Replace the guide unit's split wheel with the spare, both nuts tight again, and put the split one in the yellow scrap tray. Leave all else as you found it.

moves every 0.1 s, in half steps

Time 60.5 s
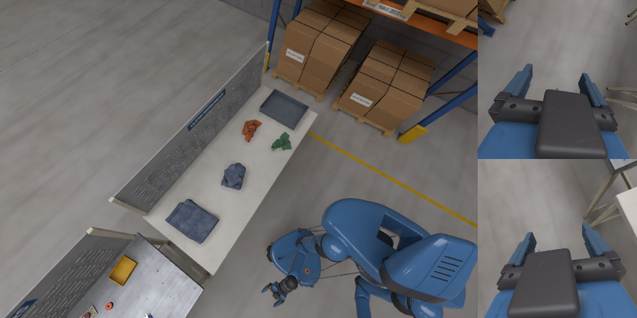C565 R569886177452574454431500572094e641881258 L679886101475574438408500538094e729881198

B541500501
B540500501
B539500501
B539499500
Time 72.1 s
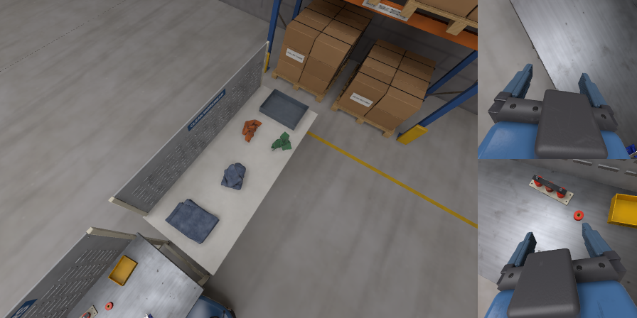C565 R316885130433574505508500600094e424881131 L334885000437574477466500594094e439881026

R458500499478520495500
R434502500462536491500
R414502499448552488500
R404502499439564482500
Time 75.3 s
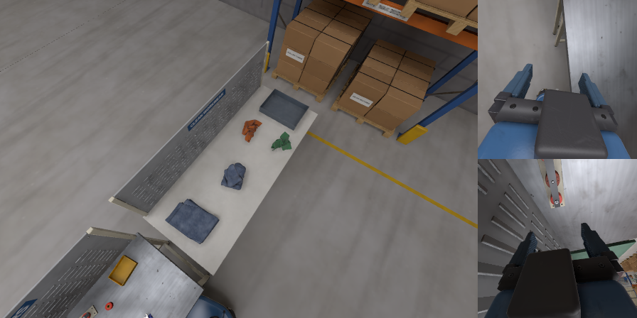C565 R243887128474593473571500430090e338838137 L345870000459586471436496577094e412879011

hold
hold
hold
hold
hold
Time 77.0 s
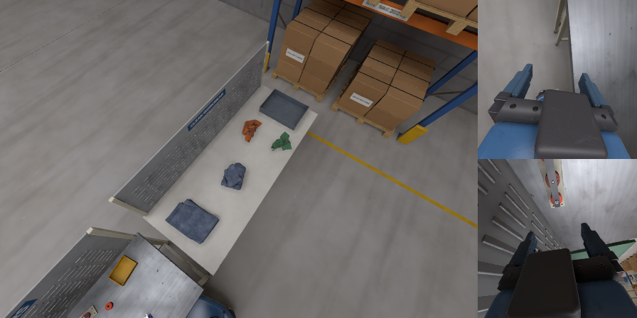C565 R243887128474593473571500430090e336850137 L345886000459586470436496577094e412894011

Re492526502 L502542500e500540500
Re492526502 L500542500e500540500
Re492524500 L500542500e500540500
Re492524500 L500542500e502540500
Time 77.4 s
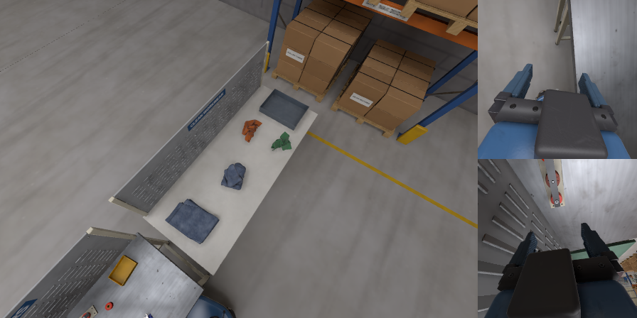C565 R243887129474593473571500430090e335856138 L345896000459586470436496577094e412903011

Re492522500 L502542500e502540500
Re492522500 L502540500e500540500
Re492522500 L500538500e498540498
Re492522502 L500536500e496540498
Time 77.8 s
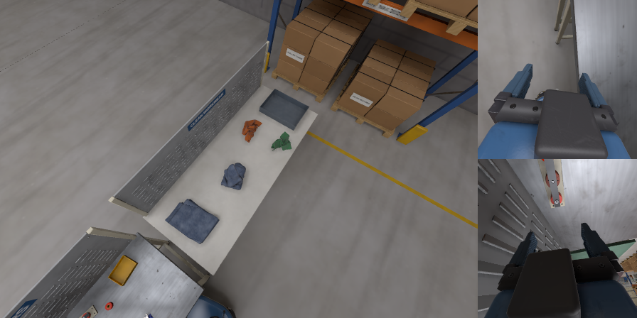C565 R243887128474593473571500430090e333861138 L345905000459586470436496577094e412913011

R500500500e492520502 L500534502e494540496
R500500500e492516500 L500530500e496534496
Re494514500 L500526500e498528498
Re496510500 L502524500e500522500
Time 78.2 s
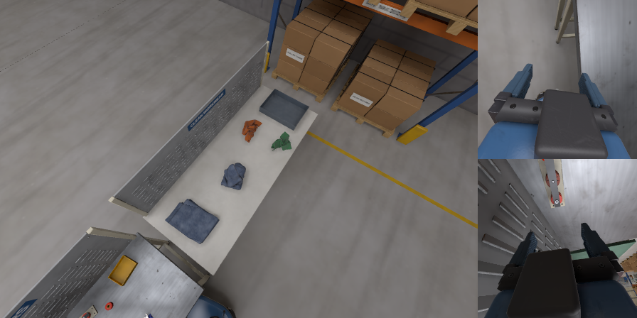C565 R243887128474593473571500430090e331865138 L345911000459586470436496577094e412920011

Re496510500 L502520500e500518500
R502502500 L500514500e500514500
L500510500e500510500
R500500500 L500506500
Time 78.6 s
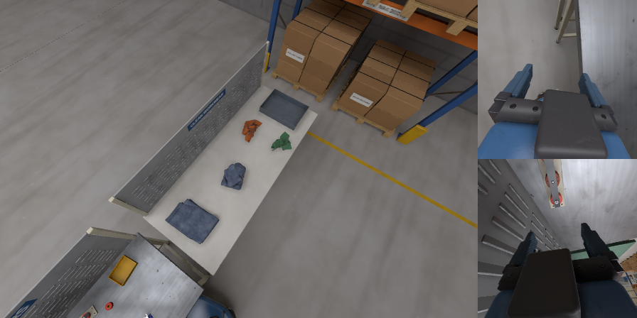C565 R243887128474593473571500430090e330867138 L345914000459586470436496577094e412924011

hold
hold
R502516500
R502534500
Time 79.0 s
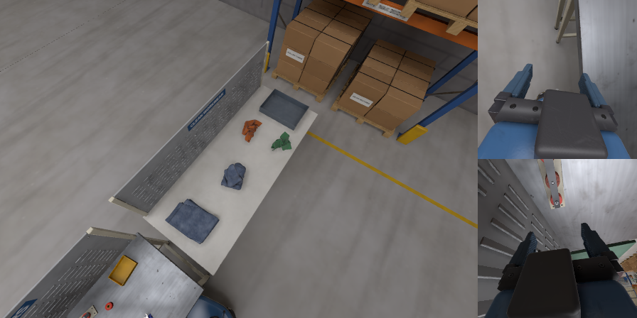C565 R243889128474593473571500430090e331868138 L345914000459586470436496577094e412924011

R500556500
R500574500
R502586500
R502590500
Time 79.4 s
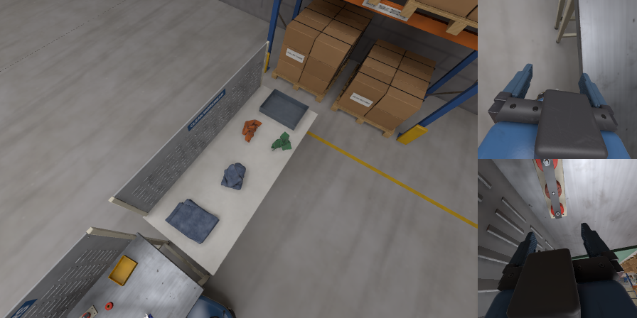C565 R243906128474593473572500430090e334875138 L345915000459586470436496577094e412924011

R502592502
R502592502
R502586500
R502576500
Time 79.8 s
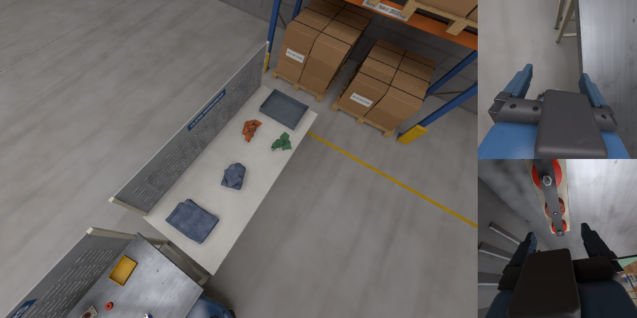C565 R244926128474593473571500430090e337882137 L345914000459586470436496577094e412924011

R500558500
R500536500
R502516500
hold
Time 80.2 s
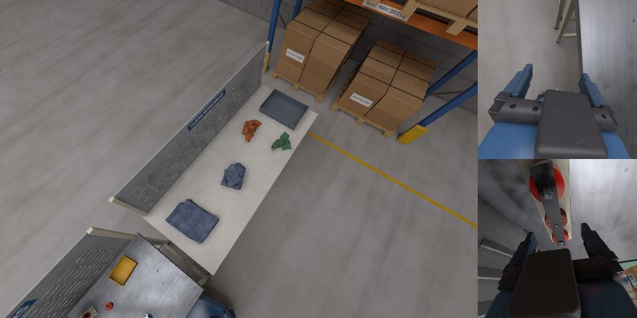C565 R244933128474593473571500430090e339884137 L345915000459586470436496577094e412924011

hold
R500516500
R500536500
R500548500
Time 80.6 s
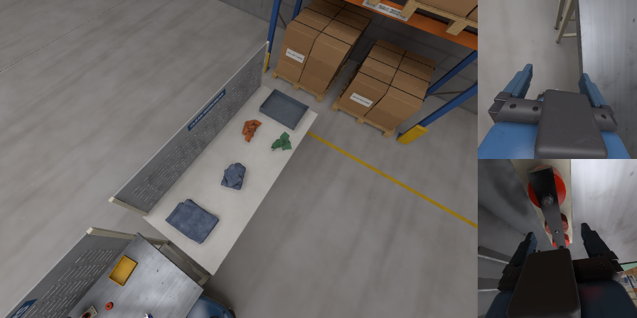C565 R244939128474593473571500430090e339884137 L345915000459586470436496577094e412924011

R500552500
R502544500
R502528500
R500512502
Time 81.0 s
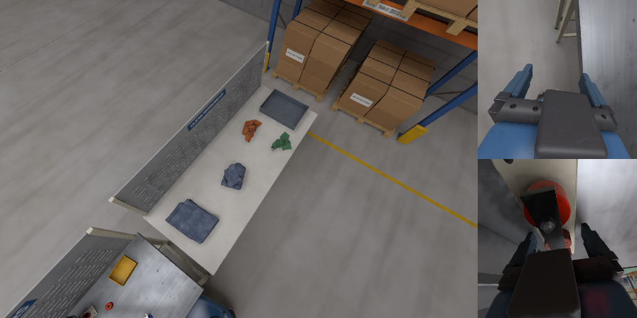C565 R244947128474593473571500430090e338884137 L345915000459586470436496577094e412924011

hold
hold
R502500500500500500460
R502500500500500500460
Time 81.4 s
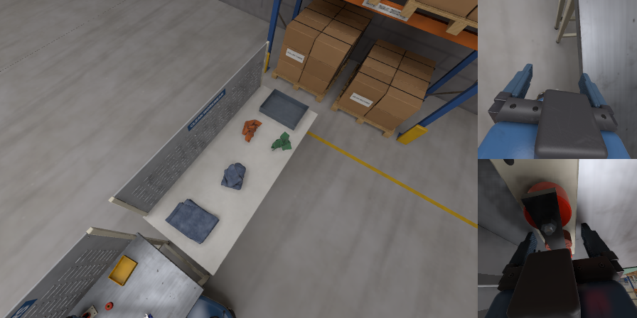C565 R244947129474593473571500430090e338884137 L345915000459586470436496577094e412924011

R500500500500500500460
R500498500500500500460
R500498498500500500460
R500498500500500500490
R500498500500500500490
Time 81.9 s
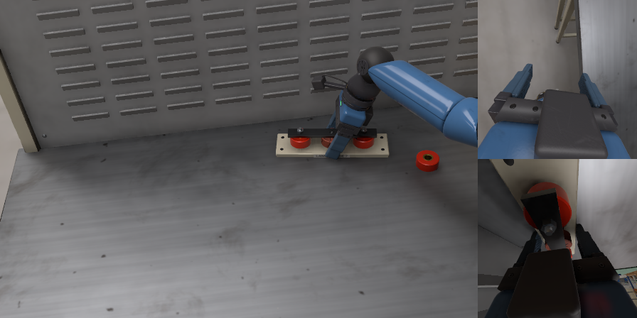C543 R524744524463593503491500400070e591681456 L460712341451586513519496598094e540721319

R500498500500500500490
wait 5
R496498489500496500500
R491498475500492500500
R487498457500486500500
R483498447499480502500
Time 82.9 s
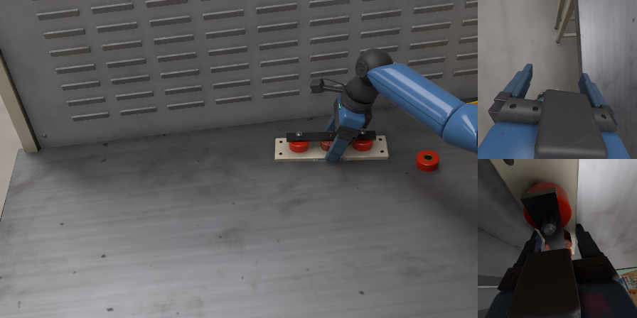C543 R523744520463593501497500400070e591684454 L460712341451586513519496598094e540721319

R479498438499476502500 L501500496
R477498432499472502500
R475498430499470502500
R477498432499468502500
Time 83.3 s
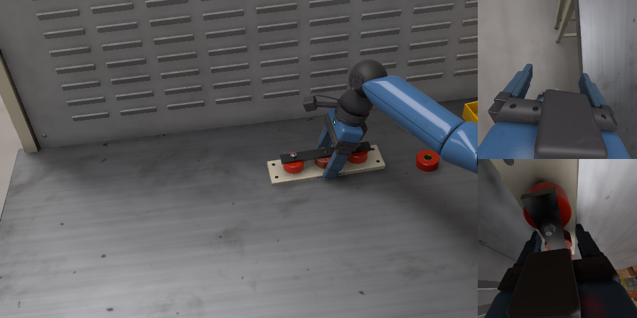C543 R518744506464593494517500402070e590690448 L460712341451586513519496598094e540721319

R478498430499468502500
R478498430499466502500
R477498432499466502500
R477498432499466502500
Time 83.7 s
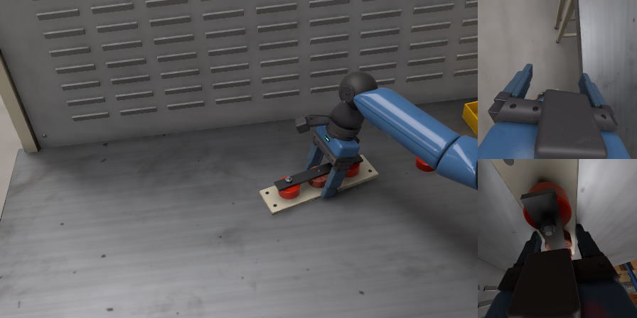C543 R514744492466593485542500409070e588693442 L460712341451586513519496598094e540721319

R479498433499464502500
R479498433499464502500
R479498433499466502500
R480498431499466502500
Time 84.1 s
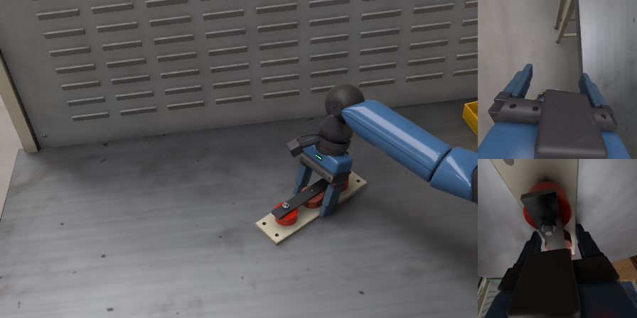C543 R509744478472593476564500423070e585695438 L460712341451586513519496598094e540721319

R480498431499468502500
R479498433499468502500
R479498433499470502500
R477498434499472502500
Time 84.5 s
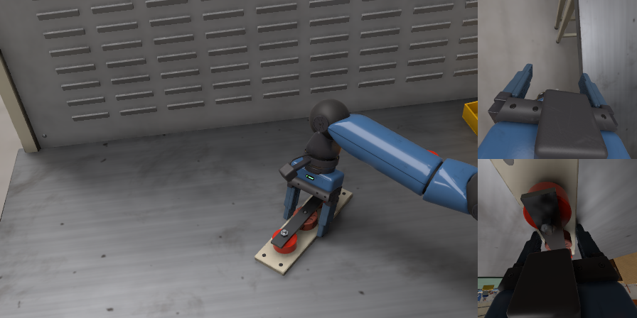C543 R505744463478593470580500441070e582695432 L460712341451586513519496598094e540721319

R481498440499476502500
R485498448499480502500
R488498463499486502500
R492498474497490500500
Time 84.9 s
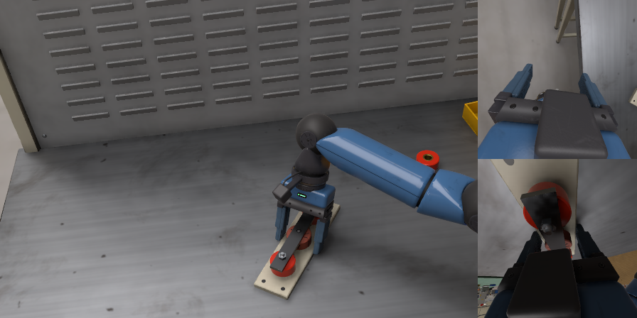C543 R501744452483593468588500453070e579695428 L460712341451586513519496598094e540721319

R495498486
hold
hold
R500498497499498502512
hold
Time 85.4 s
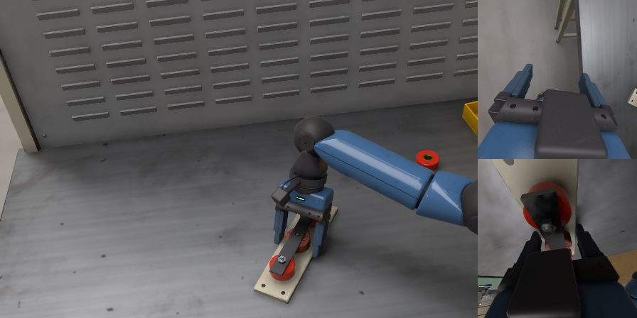C543 R501744451483593467589500455070e578695428 L460712341451586513519496598094e540721319

hold
hold
hold
hold
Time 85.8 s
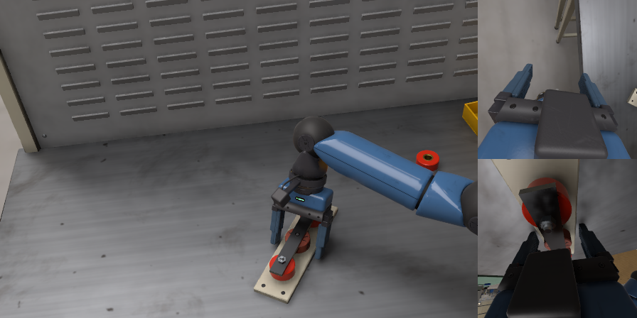C543 R501744450483593466590500456082e578695428 L460712340451586513519496598094e540721319

hold
hold
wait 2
R501498498
R501492498e500494500 L500492500e497494500
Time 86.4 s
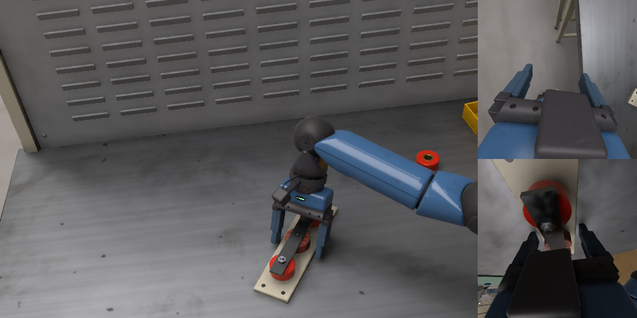C543 R501744451483593466590500456082e578695428 L460712341451586513519496598094e540721319

R500480500e499480502 L500480500e497480500
R500466500e499466502 L500466500e499466502
R501456498e500458500 L501456498e496458502
R501448498e499458502 L501448498e490456503
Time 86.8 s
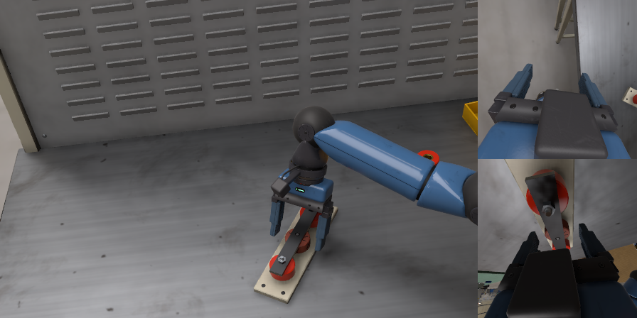C543 R501737451483593466590500456082e578689428 L460705341451586513519496598094e539715320

R500452500e499458502 L500452500e493458502
R500458500e499458502 L500460500e499460502
R500460500e500460500 L500460500e500460500
R500458500e500458500 L502458501e500460500
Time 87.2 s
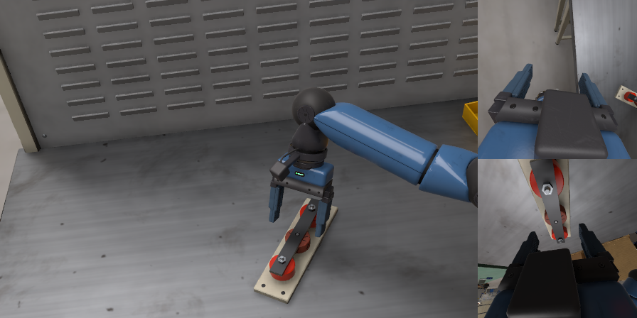C543 R501727451483593466590500456082e578680428 L460695341451586513519496598094e538705320

R500460500e500458500 L503460500e500460500
R502460501e500460500 L501460498e501460498
R502460501e500460500 L500460500e500460500
R500460500e500460500 L500460500e500460500
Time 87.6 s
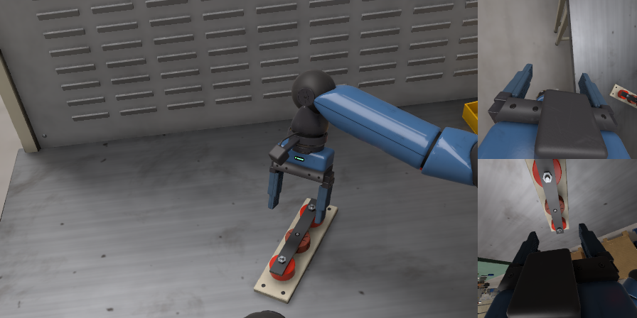C543 R501718451483593466590500456082e578671428 L460685341451586513519496598094e538696320

R500460500e500460500 L500460500e500460500
R501464498e500460500 L500466500e504460498
R501476498e500464500 L500478500e510466497
L501490498
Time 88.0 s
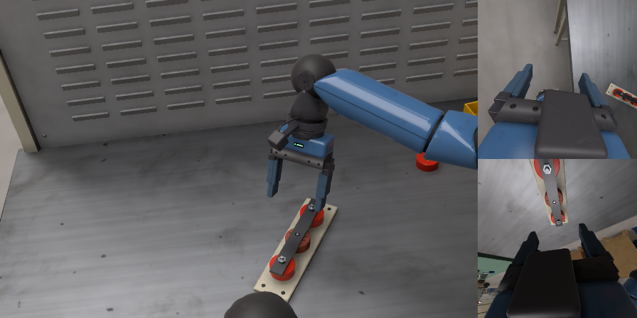C543 R501710451483593466590500456082e578662428 L460678341451586513519496598094e540688319

L501496498500500500500
L500498500
hold
hold
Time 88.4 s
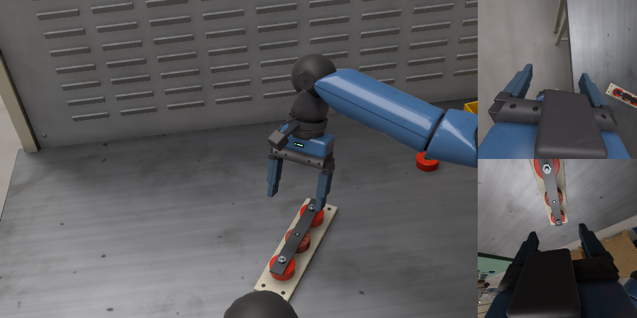C543 R501711451483593466590500456082e579662428 L460678341451586513519496598094e540688319

R506508512501502498500
R513520525504506495460
R521532539512524484460
R525542550524544473460
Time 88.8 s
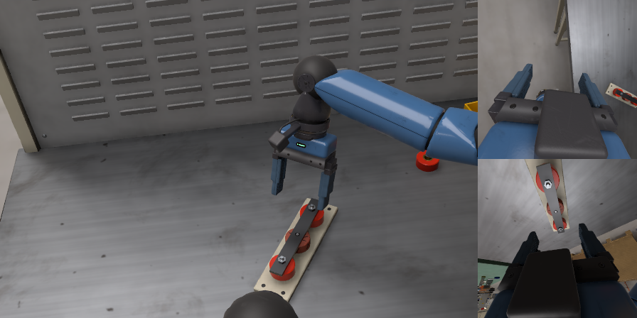C543 R504715456486595472585497448081e579662429 L460678341451586513519496598094e540688319

R525546552530554470500
R523544548532556474460
R519538535526542482500
R511528521517524491500
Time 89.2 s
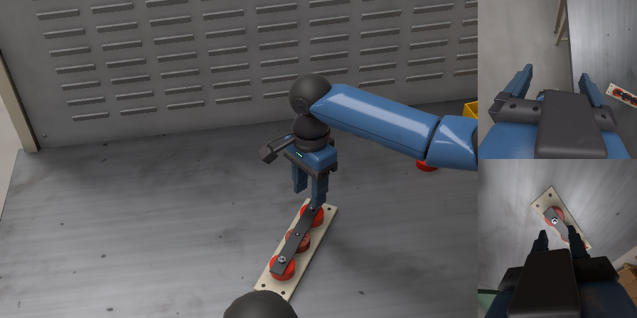C543 R508725466498600496559497419042e578662427 L460678341451586513519496598094e540688319

R507514511509512495500
R503504502
hold
hold
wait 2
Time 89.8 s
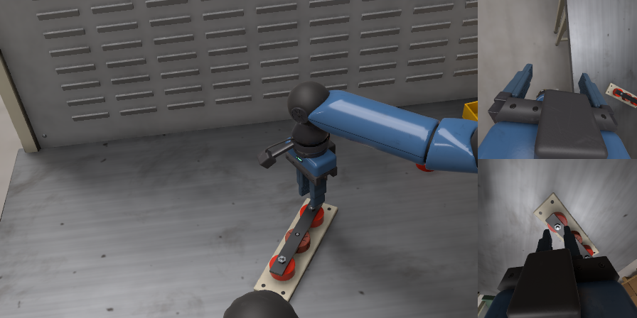C543 R509727467501600500555499416027e577662427 L460678341451586513519496598094e540688319

R500510500500506500500
R501522498500512500500
R501524498500510500500
R501524498500508500500
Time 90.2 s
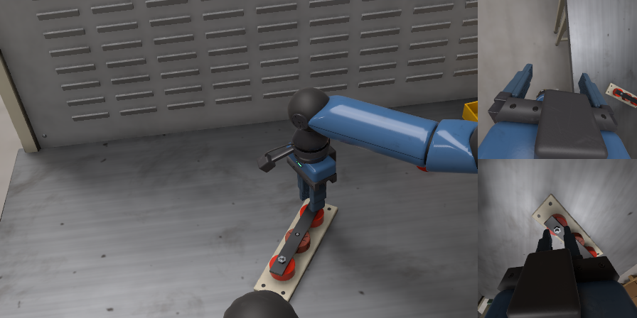C543 R509731467501600500549499413027e577661427 L460678341451586513519496598094e540688319

R500522500
R500516500
R500508500
hold
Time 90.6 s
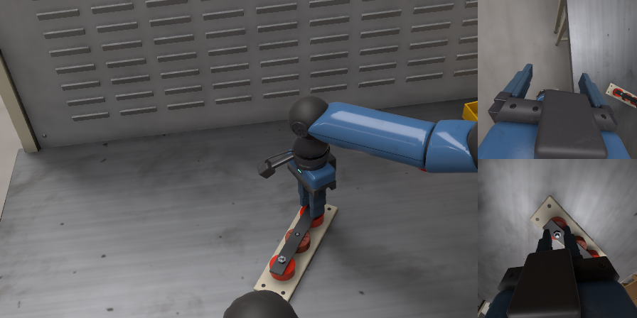C543 R509735467501600500548499412027e576660427 L460678341451586513519496598094e540688319

R500498500
hold
R500498500502500501473
hold
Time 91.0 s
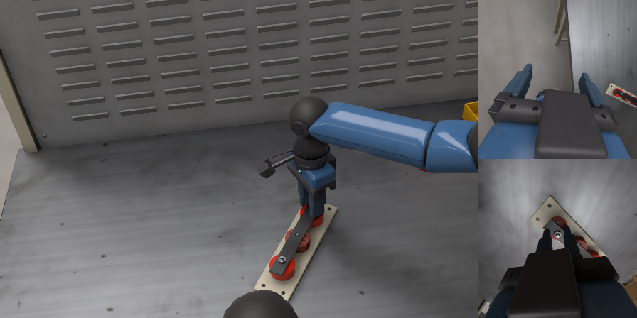C543 R509734467500600500548500412027e577661427 L460678341451586513519496598094e540687319

R501500498
hold
hold
hold
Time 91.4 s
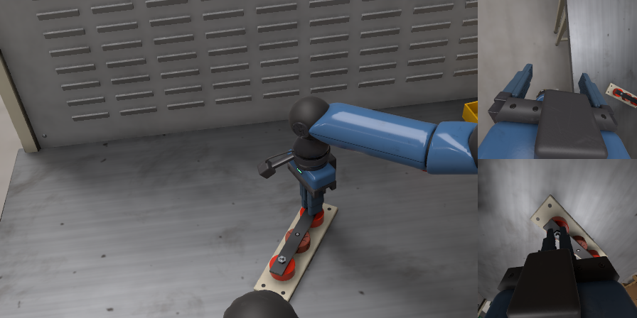C543 R509734467500600500548500412012e577661427 L460678341451586513519496598094e540687319

R500500500498492499500
R500500500498454499500
R500500500500412500500
R500500500499394502500
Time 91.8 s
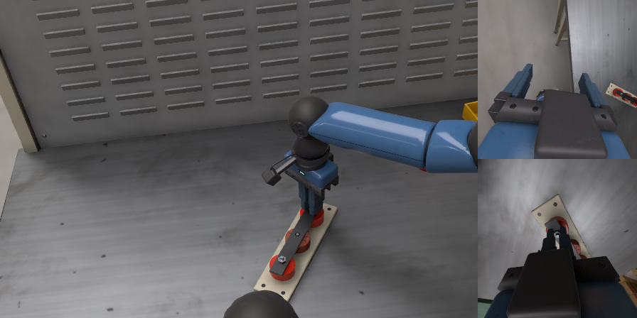C543 R509734467501600500575500434012e576660427 L460678341451586513519496598094e540687319

R500500500499390502500
R500500500500390500500
R500500500500390500500
R500500500500390500500
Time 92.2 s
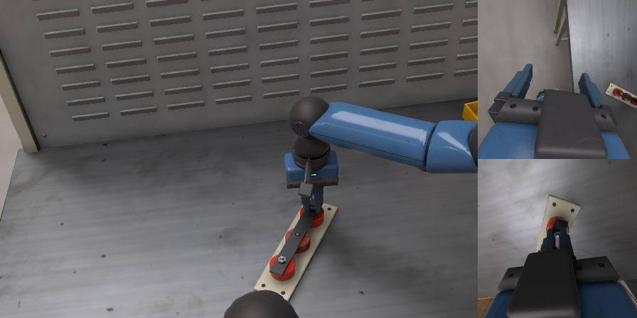C543 R509734467500600500599500513012e577661427 L460678341451586513519496598094e540687319

R500500500500390500500
R500500500500390500500
R500500500500392500500
R500500500500392500500
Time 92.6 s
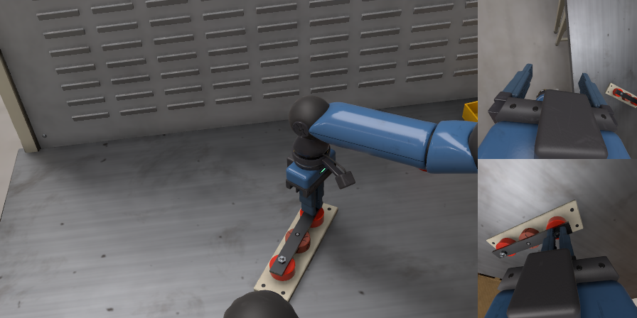C543 R509734467500600500556500583012e577661427 L460678341451586513519496598094e540687319

R500500500500390500500
R500500500500390500500
R500500500500390500500
R500500500500390500500
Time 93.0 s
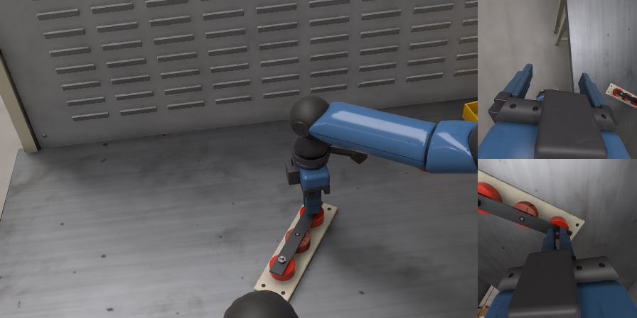C543 R509734467500600500475500597012e577661427 L460678341451586513519496598094e540687319

R500500500500392500500
R500500500500390500500
R500500500500390500500
R500500500500390500500
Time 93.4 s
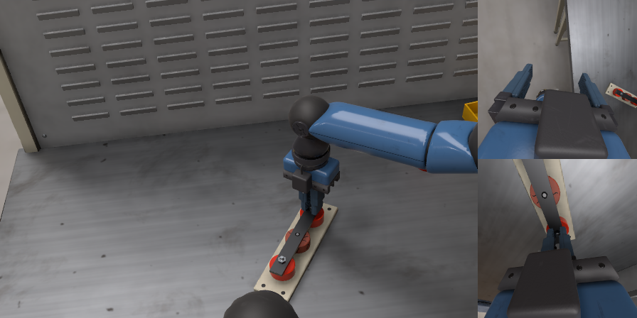C543 R509734467500600500411500545012e577661427 L460678341451586513519496598094e540687319

R500500500500390500500
R500500500500390500500
R500500500500390500500
R500500500500392500500
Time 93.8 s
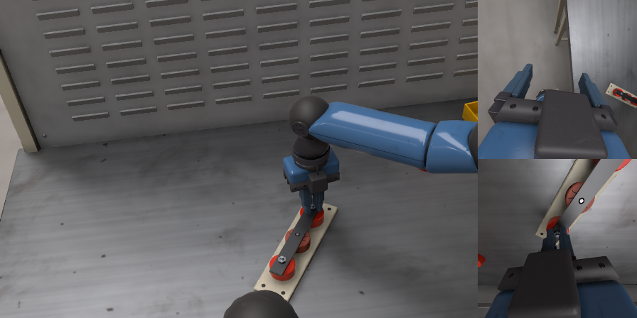C543 R509734467500600500407500463012e577661427 L460678341451586513519496598094e540687319

R500500500500400500500
R500500500500438500500
R500500500500478500500
hold
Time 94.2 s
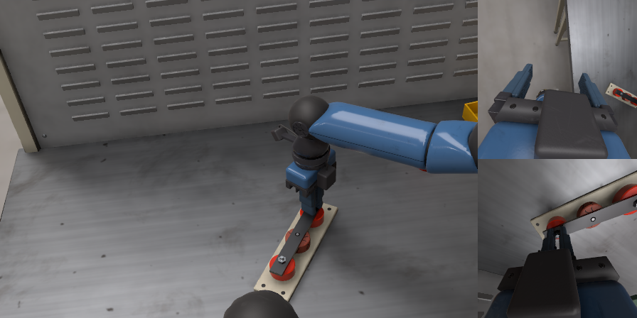C543 R509734467500600500436500424012e577661427 L460678341451586513519496598094e540687319

hold
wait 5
R499500502500500500510
R499500502500500500509
hold
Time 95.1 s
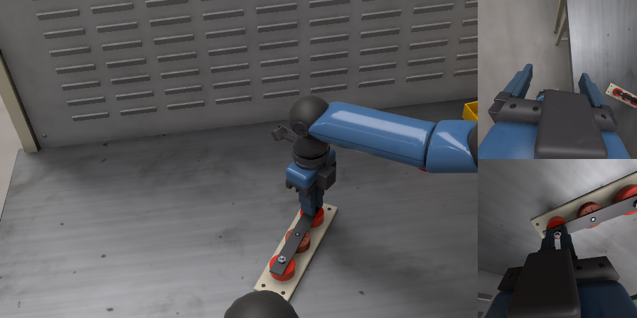C543 R509734467500600500436500423022e576660427 L460678341451586513519496598094e540687319

hold
R500500500500526500500
R501500498500572500500
R501498498500602500500
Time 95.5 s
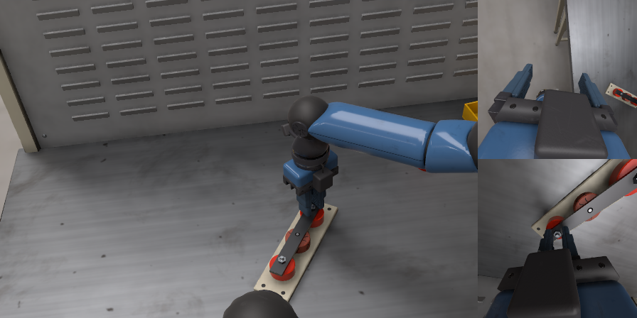C543 R509734467500600500413500451021e576660427 L460678341451586513519496598094e540687319

R500498500500612500500
R500500500500614500500
R500500500500614500500
R500500500500612500500
